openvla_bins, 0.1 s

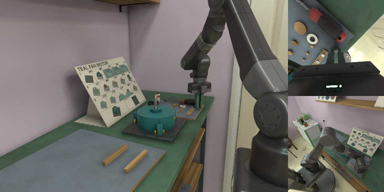R 285 48 1138, 3 96 28, 95 -11 29, 10. Base. Camera 403, -3 -96 -28

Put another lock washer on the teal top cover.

123 119 123 127 126 127 0 128 128 128
